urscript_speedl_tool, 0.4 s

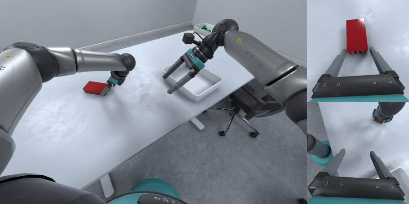R 59 303 350, -65 75 -9, -14 0 99, 80. L -251 428 447, -63 76 14, 21 0 98, 75. Camera 453, 0 77 64, 100 0 0

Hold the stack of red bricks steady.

speedl(in_tool([0.000, 0.000, 0.000, 0.00, 0.00, 0.00]), a=5) # right
rq_move(0) # right
speedl(in_tool([-0.001, 0.000, 0.003, 0.00, 0.00, 0.00]), a=5) # left
rq_move(89) # left
